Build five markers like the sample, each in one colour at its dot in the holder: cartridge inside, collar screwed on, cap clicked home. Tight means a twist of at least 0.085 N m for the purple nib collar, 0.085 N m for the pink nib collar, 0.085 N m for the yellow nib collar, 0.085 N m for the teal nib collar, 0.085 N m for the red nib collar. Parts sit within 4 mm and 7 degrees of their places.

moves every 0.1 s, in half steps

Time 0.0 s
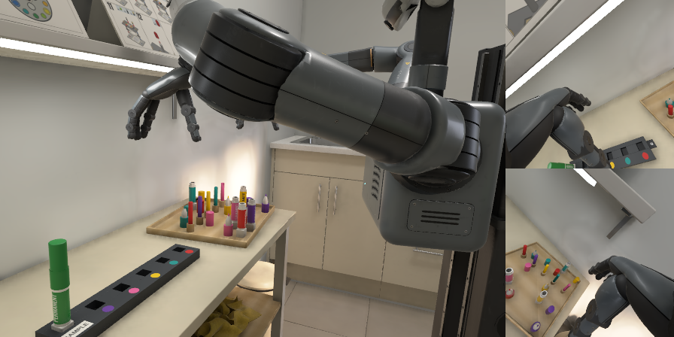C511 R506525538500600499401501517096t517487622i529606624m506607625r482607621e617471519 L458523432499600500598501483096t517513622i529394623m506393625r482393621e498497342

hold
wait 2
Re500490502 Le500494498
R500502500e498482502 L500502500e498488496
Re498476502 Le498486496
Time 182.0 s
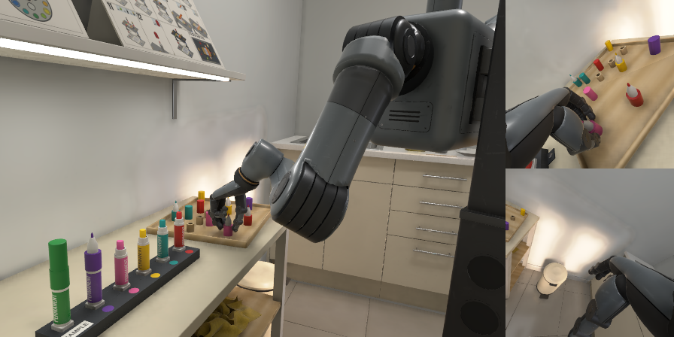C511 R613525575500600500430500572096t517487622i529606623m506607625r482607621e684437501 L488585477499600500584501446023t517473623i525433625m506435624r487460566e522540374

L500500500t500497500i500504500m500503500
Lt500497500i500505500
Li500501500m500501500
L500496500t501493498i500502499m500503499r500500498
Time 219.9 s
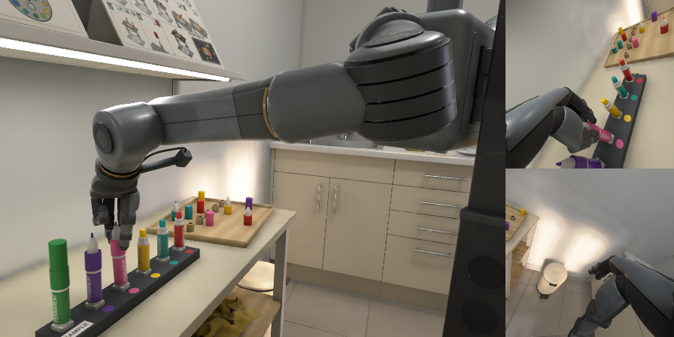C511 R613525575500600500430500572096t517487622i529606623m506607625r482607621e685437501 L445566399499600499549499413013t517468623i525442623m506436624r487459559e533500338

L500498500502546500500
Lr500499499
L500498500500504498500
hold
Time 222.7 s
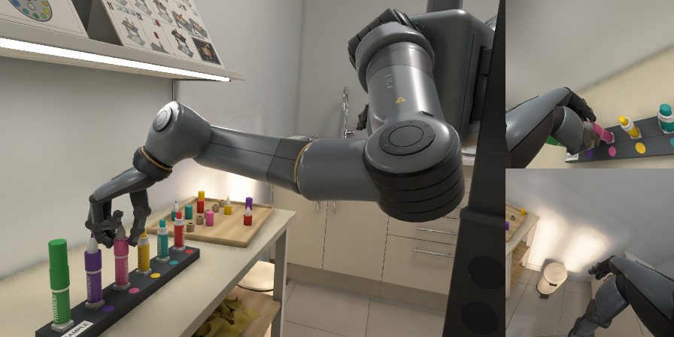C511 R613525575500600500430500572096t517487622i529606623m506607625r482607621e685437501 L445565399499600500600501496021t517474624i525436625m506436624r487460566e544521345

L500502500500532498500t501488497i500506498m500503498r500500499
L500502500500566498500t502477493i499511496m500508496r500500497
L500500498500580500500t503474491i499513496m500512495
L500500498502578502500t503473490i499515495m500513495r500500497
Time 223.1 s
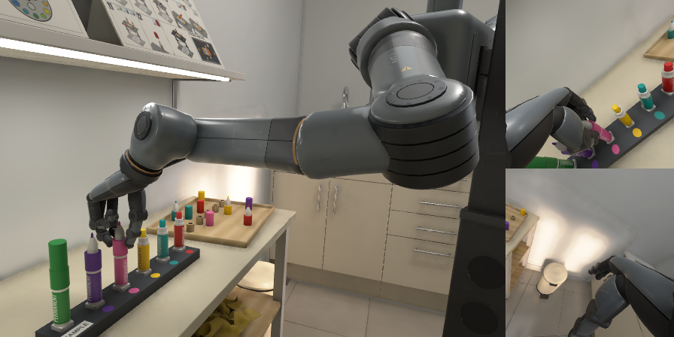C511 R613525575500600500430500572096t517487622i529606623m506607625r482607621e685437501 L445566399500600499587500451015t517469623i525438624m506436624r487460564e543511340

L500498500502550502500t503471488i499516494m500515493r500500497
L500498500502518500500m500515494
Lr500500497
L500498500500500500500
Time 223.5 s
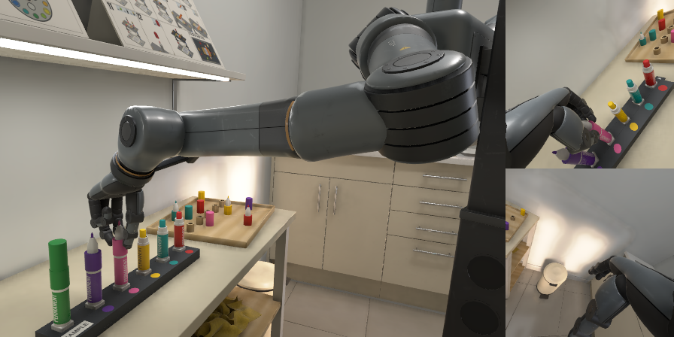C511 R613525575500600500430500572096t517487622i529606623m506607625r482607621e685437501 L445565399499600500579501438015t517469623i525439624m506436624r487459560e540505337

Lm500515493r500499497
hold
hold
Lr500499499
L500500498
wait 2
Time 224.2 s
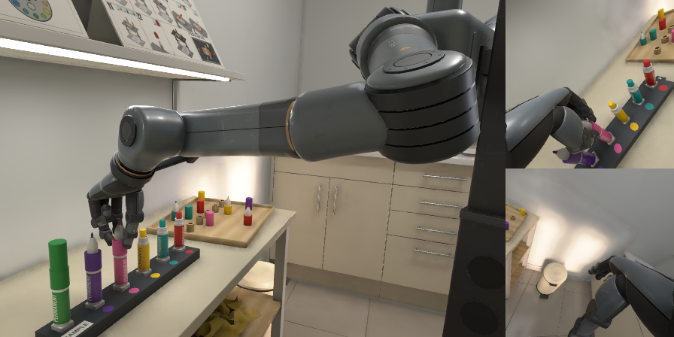C511 R613525575500600500430500572096t517487622i529606623m506607625r482607621e685437501 L445565399499600500579501438015t517469623i525439624m506436624r487458557e540505337

hold
L502498500500512500500
L502498500500522500500
L500500500500528500500
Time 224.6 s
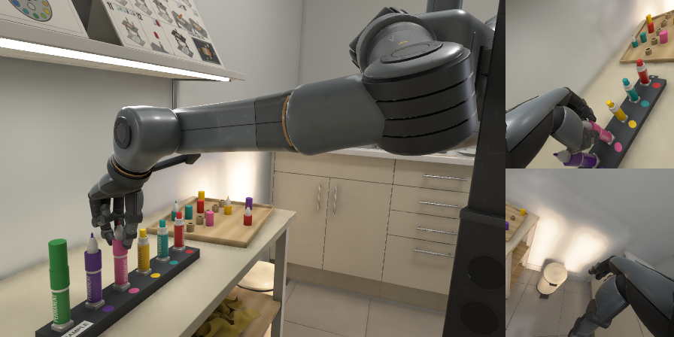C511 R613525575500600500430500572096t517487622i529606623m506607625r482607621e685437501 L446565399499600500573501432015t518469623i525439624m506437624r487458557e539503337

L500500500500530500500
L500500500500530500500
L500498500500526500500
L500498500500514498500
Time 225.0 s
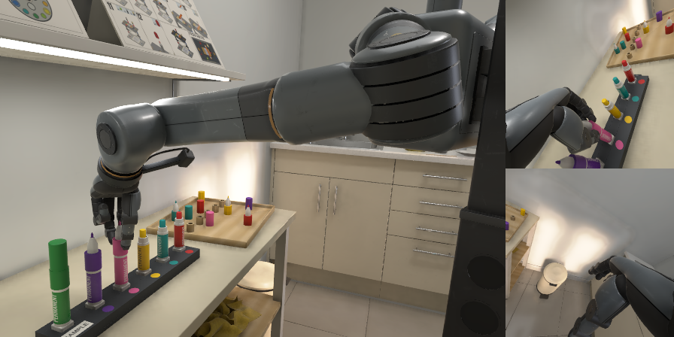C511 R613525575500600500430500572096t517487622i529606623m506607625r482607621e685437501 L446565399499600500556501417015t518469623i525439624m506437624r487458557e536501337

Lt501472488r500499499
hold
hold
L500500500500510500500
L500500500500518500500
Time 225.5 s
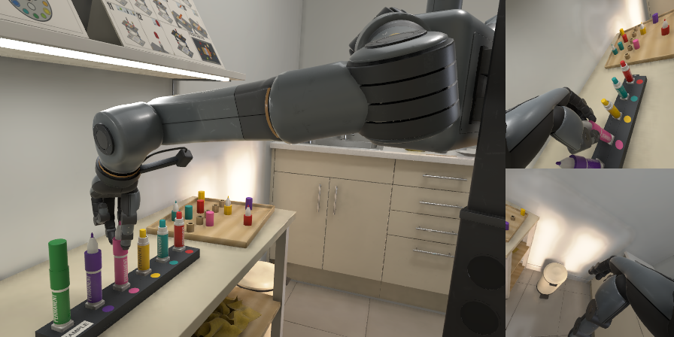C511 R613525575500600500430500572096t517487622i529606623m506607625r482607621e685437501 L446565399499600500555500417015t518469623i525439624m506437624r486457556e535501337

L500498500500522500500
L500498500500524500500
L500500500500524500500
L500500500500520500500t500472488e484496505
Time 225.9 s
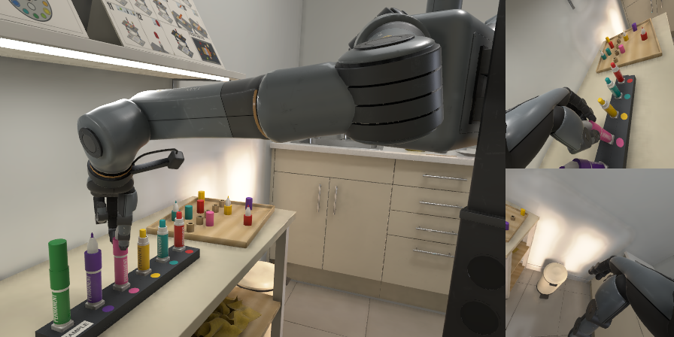C511 R613525575500600500430500572096t517487622i529606623m506607625r482607621e685437501 L445565399499600500539500408015t518469623i525438624m506437624r486457556e532502339

L500500500500512500500
hold
hold
hold
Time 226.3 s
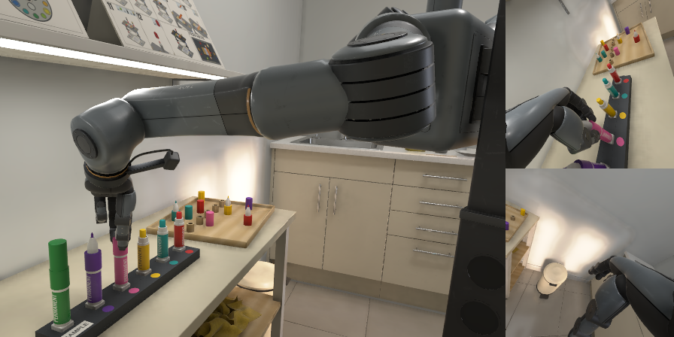C511 R613525575500600500430500572096t517487622i529606623m506607625r482607621e684436501 L445565399499600500535500406015t518469623i525438624m506437624r486457556e531501339

L500500500500510500500
L500498500500520500500
L500498500500524500500t499472488
L500500500500522500500
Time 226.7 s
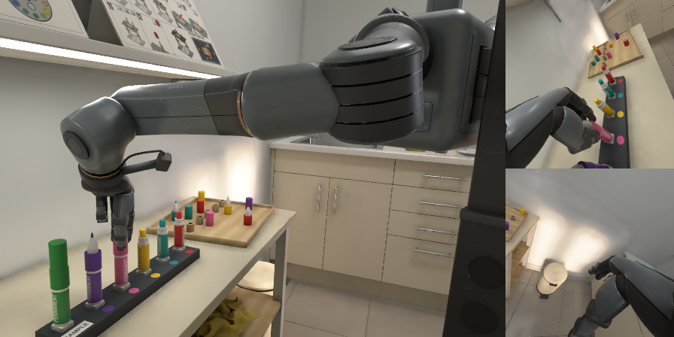C511 R613525575500600500430500572096t517487622i529606623m506607625r482607621e685436501 L445566399499600500522500402015t519469623i525438624m506438624r486457556e529502340

L500498500500514500500
L502498500
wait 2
L502500500t498485495i499509497m500507497
Lt500501500i500501500m500501500
Li500499500m500499500
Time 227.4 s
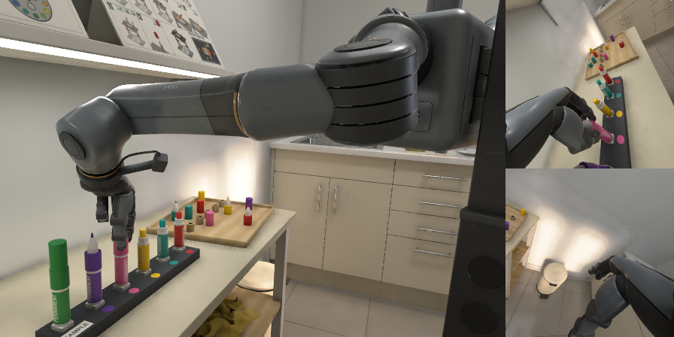C511 R613525575500600500430500572096t517487622i529606623m506607625r482607621e685436501 L445566399499600500519501402016t519470623i525437624m506438624r486457556e528502340

Lt499501500i500499500m500498500
L500498500t499501500i500498500m500497500
Lt499502500i500498500m500497500
L500496500500498500500t499506500i501494500m500493500r500502504
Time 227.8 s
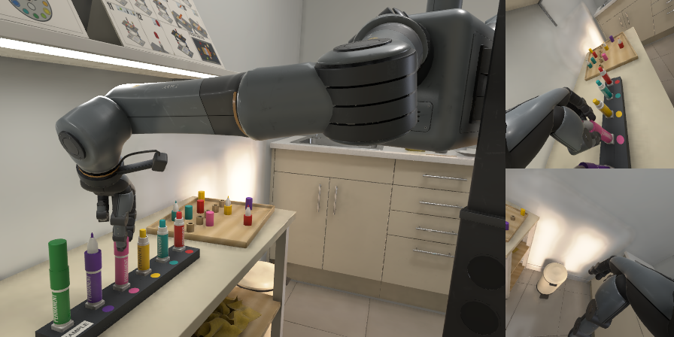C511 R613525575500600500430500572096t517487622i529606623m506607625r482607621e685436501 L446565399499600500518500402021t519472623i525434625m506434624r486457556e528502341

L500494500500494500500t499505500i500495500m500495500r500503506
L500490500500488500500t499503500m500497501r500503507
L500486500500486500500t499501500r500501506
L500472500500482500500r500500504
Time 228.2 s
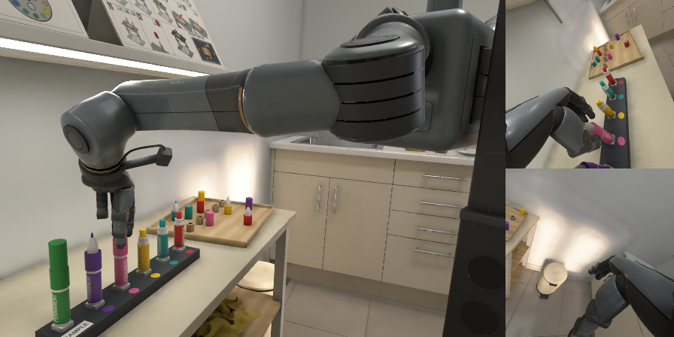C511 R613525575500600500430500572096t517487622i529606623m506607625r482607621e685436501 L445563399499600500525500403031t518477623i526429625m506429625r487460564e529501340

L500456500500480500500
L502444506500486500500r500500501e509476491
L505440514500496500500r500500501e502480494
L512452535e500508502
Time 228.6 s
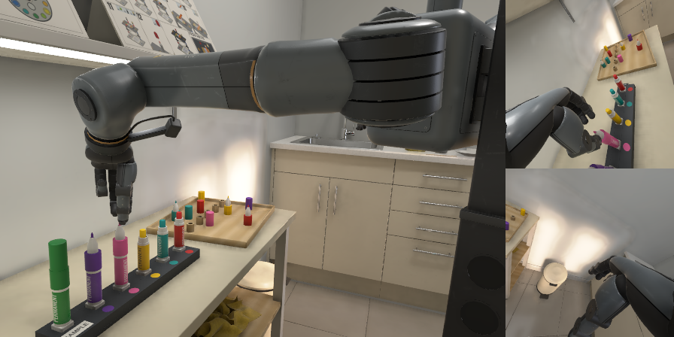C511 R613525575500600500430500572096t517487622i529606623m506607625r482607621e684436501 L446553400499600500535500406031t517477623i526429625m506430625r487460566e532497338

L518470557e496518506
L525488578500502500500
L528502594
L532512600500504500500
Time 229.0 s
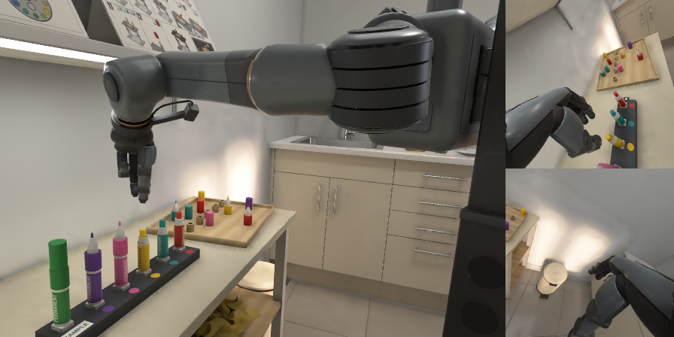C511 R613525575500600500430500572096t517487622i529606623m506607625r482607621e684437501 L451548417499600500534500406031t517477623i526429625m506430625r487460567e529499339

L534518602500504500500
L532520600500504500500
L534522600e444484526
L534522600502504500500
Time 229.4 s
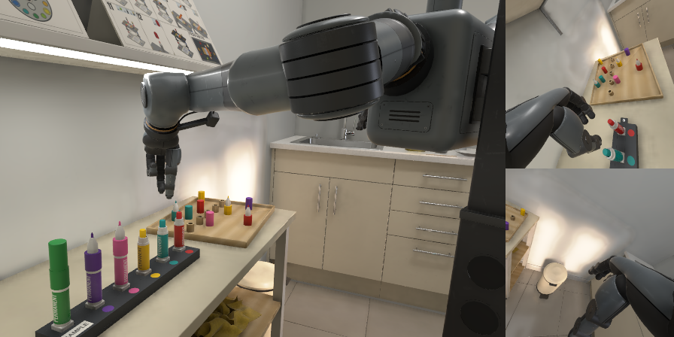C511 R613525575500600500430500572096t517487622i529606623m506607625r482607621e685437501 L459553439500600499531499405031t517477623i526429625m506430625r487460567e518496344

L534520602502504500500
L532520602502504502500
L532520600502504502500
L532520598502504500500e452552561
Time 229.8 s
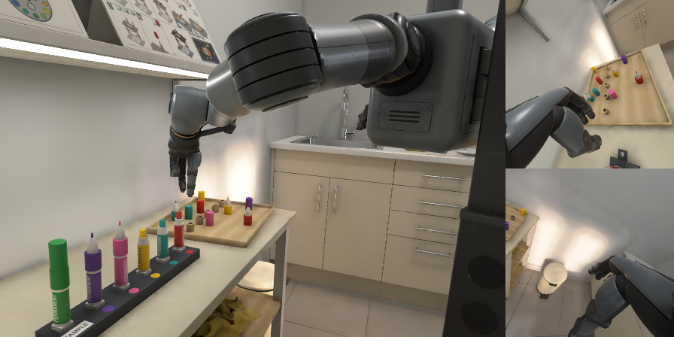C511 R613525575500600500430500572096t517487622i529606623m506607625r482607621e684437501 L465557458499600499529499404031t517477623i526429625m506430625r487460567e504496354

L532520600502504500500
L532522602502504500500
L532522602502504500500
L534520602502504500500
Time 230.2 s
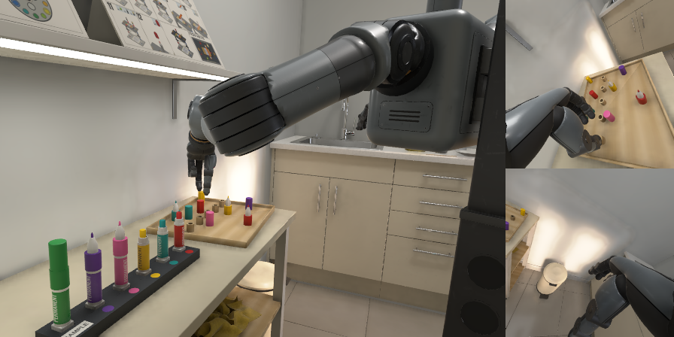C511 R613525575500600500430500572096t517487622i529606623m506607625r482607621e684436501 L473562482500600500526500403031t517477623i526429625m506430625r487460567e496512371

L533520604502504500500
L534520602
L534520600500504502500
L532520596
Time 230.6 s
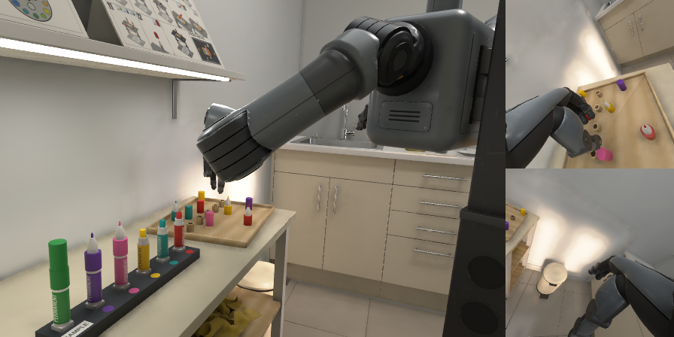C511 R613525575500600500430500572096t517487622i529606623m506607625r482607621e684436501 L480566505499600500523500403031t517477623i526429625m506430625r487460567e494524392

L528518588502502500500
L523514572
L517510551
L508506527
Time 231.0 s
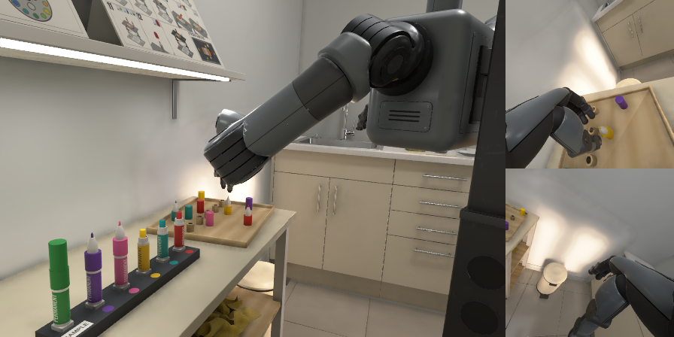C511 R613525575500600500430500572096t517487622i529606623m506607625r482607621e685436501 L485569520500600500522500403031t517477623i526429625m506430625r487460567e495528407

hold
hold
hold
hold
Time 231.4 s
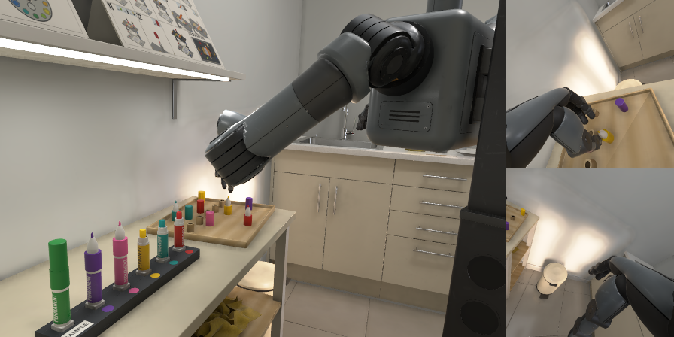C511 R613525575500600500430500572096t517487622i529606623m506607625r482607621e685437501 L486569522499600500522501403031t517477623i526429625m506430625r487460567e495529408

hold
L500518500
L498536500
L498552500500502500500
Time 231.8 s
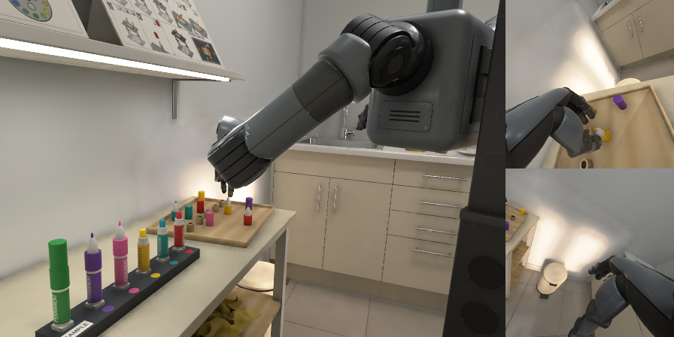C511 R613525575500600500430500572096t517487622i529606623m506607625r482607621e685437501 L485575522499600500522501402031t517477623i526429625m506430625r487460567e496530408

L498560500
L500554500
L502538500
L500520498
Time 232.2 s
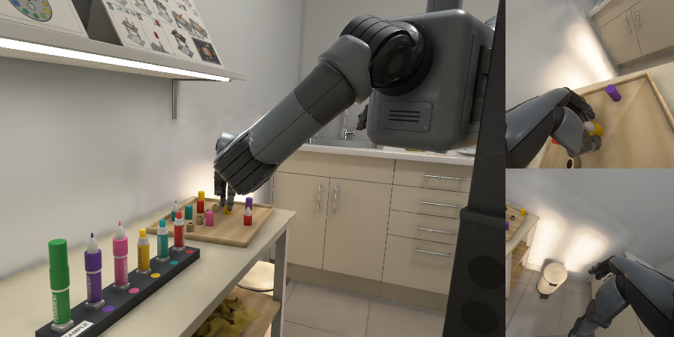C511 R613525575500600500430500572096t517487622i529606623m506607625r482607621e685437501 L486585522499600500521500402031t517477623i526429625m506430625r487460567e498533409

hold
L500500500
hold
Lt499498500i500503500m500503500
L500500500500498502500t499496500i500505500m500505500
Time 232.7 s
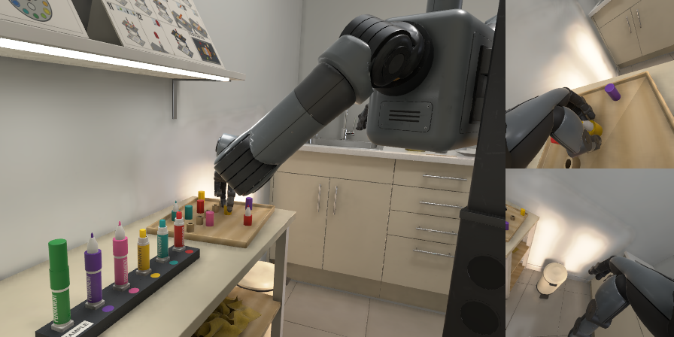C511 R613525575500600500430500572096t517487622i529606623m506607625r482607621e685437501 L485585522499600500521501402030t517477623i526430625m506430625r487460567e499533408

Lm500505500
L502502500t500496500i500505500m500505500
Lt500497500i500504500m500504500
Lt500497500
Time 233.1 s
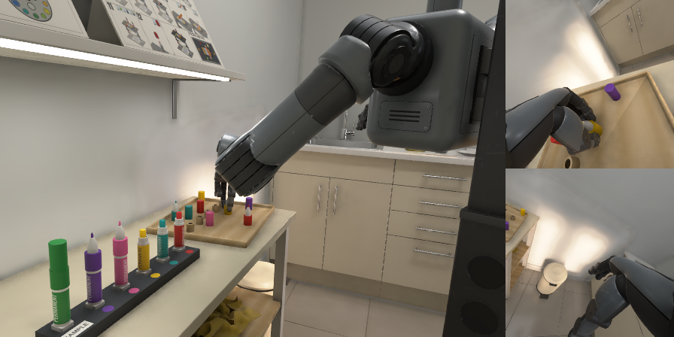C511 R613525575500600500430500572096t517487622i529606623m506607625r482607621e685437501 L486585522499600500522501403020t517473623i525436625m506437625r487460567e499534409

Lt500498500m500502499
Lt501491498i500504499m500504498r500500498
L500496500t502485496i499507498m500507497r500500497
L498480498t502483495i499508497m500508497
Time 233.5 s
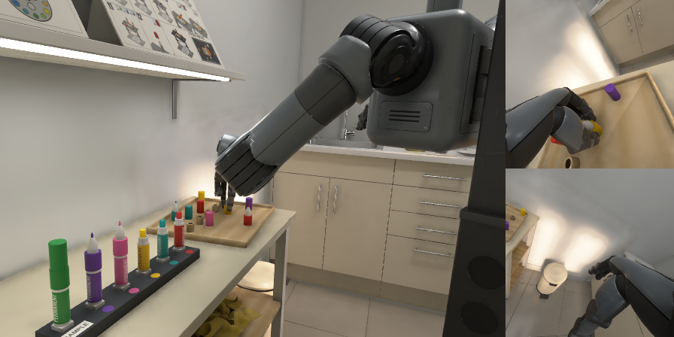C511 R613525575500600500430500572096t517487622i529606623m506607625r482607621e685437501 L486585522499600500522501403017t517470623i525437625m506437624r487460564e499533409

L496460494500498500500t502484495i499510497m500509497r500500497
L491446477500492500500r500500497
L487444455500486498500t501485496r500500497
L480450433500478498500r500500497
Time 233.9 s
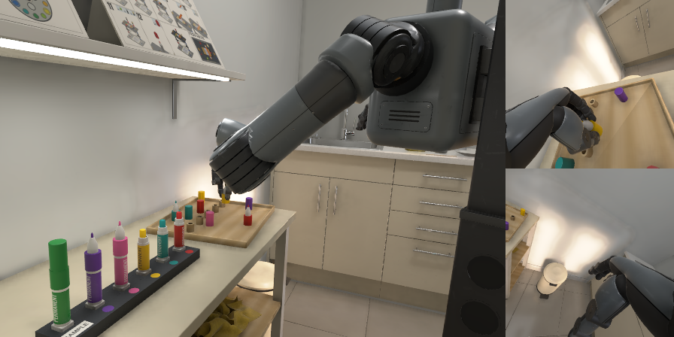C511 R613525575500600500430500572096t517487622i529606623m506607625r482607621e685437501 L483573515499600501530501405016t517470623i525438625m506438625r487460561e497531403

L473458414500470500500t501486496i499508498m500508497
L470466406498462500500t501487496i499507498m500507497r500499497
L470472404498456500500t501488497i500506498m500506498
L470476404498452500500t501490497e521488427
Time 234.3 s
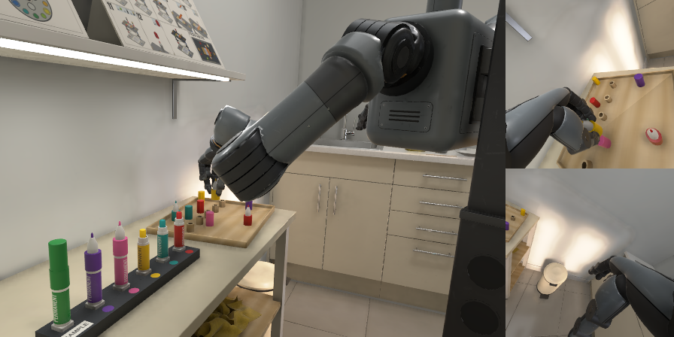C511 R613525575500600500430500572096t517487622i529606623m506607625r482607621e685437501 L477566495499600501557501418016t517471623i525438625m506438625r487459558e500529386

L470478404498450500500i500505498m500505498r500499499
L468478404498446500500t501491498
L468478402500444500500t501490498r500499499
L468478402500442500500t501488497i500506499m500506498
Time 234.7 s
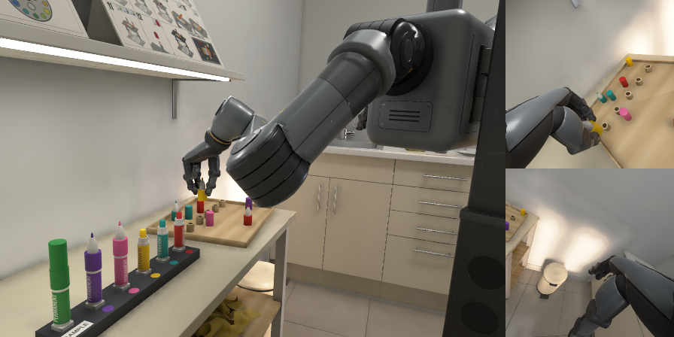C511 R613525575500600500430500572096t517487622i529606623m506607625r482607621e685437501 L470561473499600501585501447017t517471623i525438624m506438625r487458557e506527372

L470478402498440500500t501486496i500507498
L470478402498440500500
L468478404498442500500t501488497i500506498
L468478402498442500500e524496473
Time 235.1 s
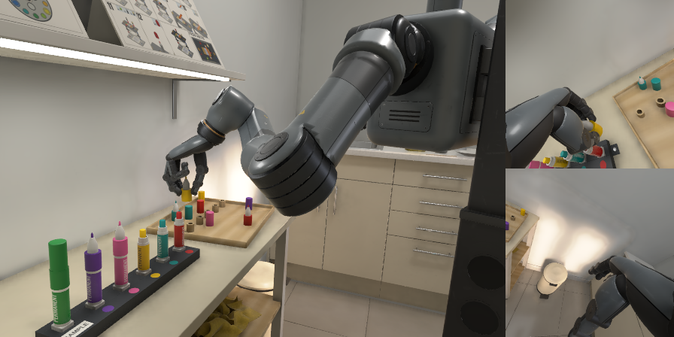C511 R613525575500600500430500572096t517487622i529606623m506607625r482607621e685437501 L463556452499600501599501488016t517471623i525438624m506438625r486458556e514527364

L468478402498444500500t501490497
L468478402496448500500
L468480400498450500500
L468484402498456500500
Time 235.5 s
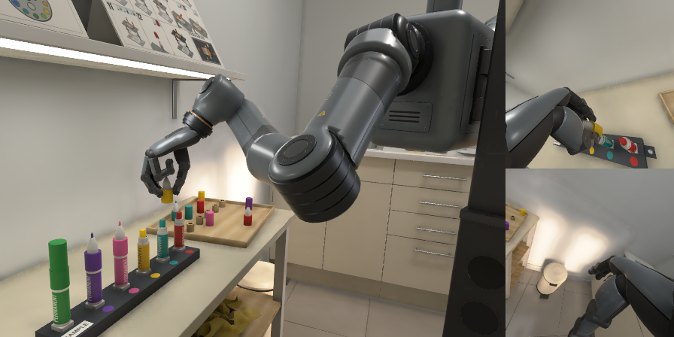C511 R613525575500600500430500572096t517487622i529606623m506607625r482607621e685437501 L457551431499600501597501526017t517471623i525438624m506438625r486458556e520527359

L470492404498460500500t501488497
L473508416498468500500t501487497m500506497e527496482
L478524434498478500500
L487536459498488500500
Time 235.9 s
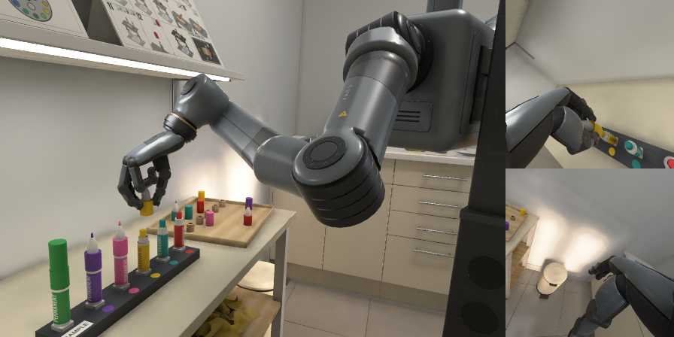C511 R613525575500600500430500572096t517487622i529606623m506607625r482607621e685437501 L451553415500600500589500545016t517471623i525438624m506438625r486458556e526527355

L495538482
L498524496
L500508500
hold
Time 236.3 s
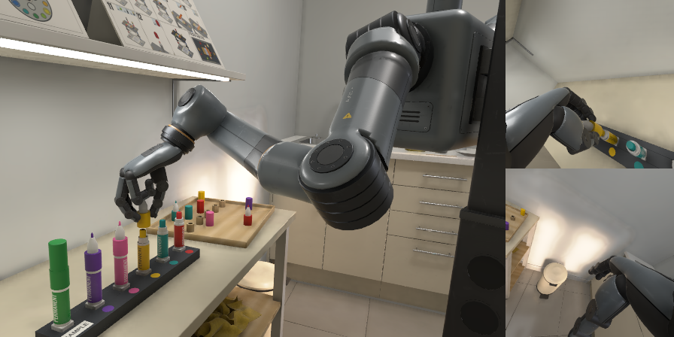C511 R613525575500600500430500572096t517487622i529606623m506607625r482607621e685437501 L451558414499600500589501546016t517471623i525438624m506438624r486458556e529528354

hold
hold
Le511524517
Le522546535
Le525554546
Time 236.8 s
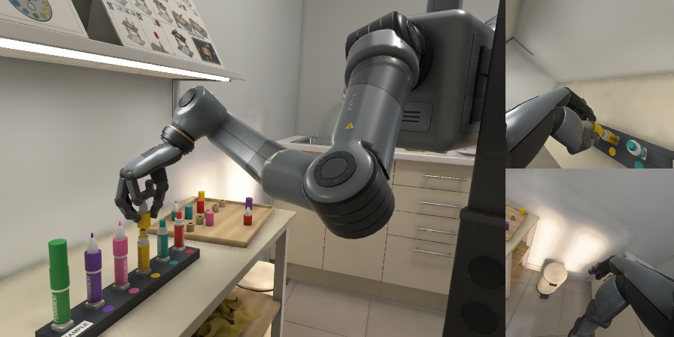C511 R613525575500600500430500572096t517487622i529606623m506607625r482607621e685437501 L451558413500600500589500546016t517471623i525438624m506438624r486458556e531533358

Le525552550
Le525548554
Le523540552
L500500500
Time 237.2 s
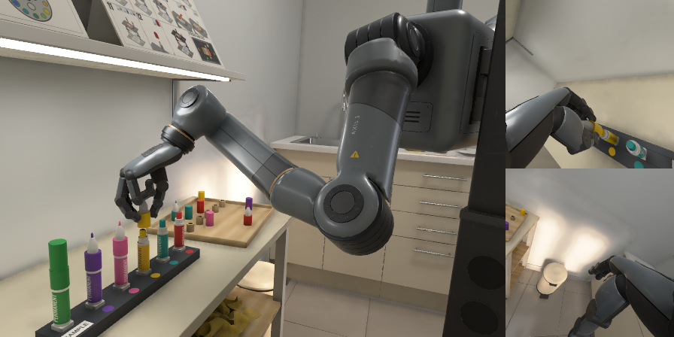C511 R613525575500600500430500572096t517487622i529606623m506607625r482607621e685437501 L451558413500600500589500546016t517471623i525438624m506438624r486458556e537543369

hold
hold
L500506500496500504500
L500512502492500505500
